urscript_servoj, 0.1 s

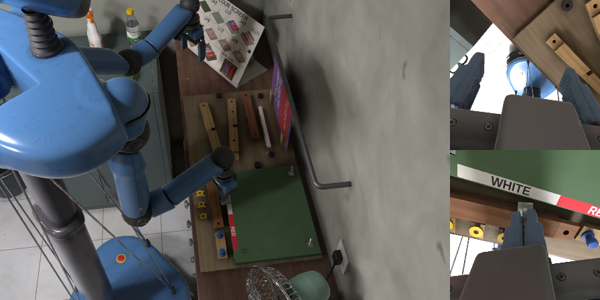R joints 16 -10 122 1 -111 -6, 349 -292 85, 0 1 -100, -18 -98 -1, 6. L joints 0 49 65 0 -114 0, 682 215 249, 0 0 -100, 0 -100 0, 94. Torso joints 827. Base. Camera -343 -992 1547, 45 45 -77, 71 -71 0
servoj([0.2852, -0.1831, 2.1243, 0.0114, -1.9410, -0.0995]) # right
rq_move(238) # right
servoj([-0.0012, 0.8490, 1.1358, 0.0004, -1.9851, 0.0007]) # left
rq_move(0) # left
set_torso([0.827])
set_base([0.000, 0.000, 0.0000])

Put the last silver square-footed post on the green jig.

servoj([0.4805, -0.1900, 2.1261, 0.0022, -1.9355, -0.2371]) # right
rq_move(254) # right
servoj([-0.0017, 0.8493, 1.1350, -0.0003, -1.9847, 0.0009]) # left
set_base([0.000, 0.000, -0.0002])
